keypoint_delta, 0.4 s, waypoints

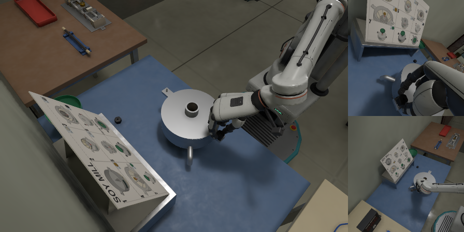R 197 725 424, 0 100 0, -98 0 20, 2, tips 6 50 177, 37 83 179, 10 63 99, -14 58 88, -31 58 79. Base. Camera 888, 3 83 56, 100 -4 0

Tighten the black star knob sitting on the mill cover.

R500501500497499501505499499t518510496i489489495m500500499r500500500l500500500 B500500500
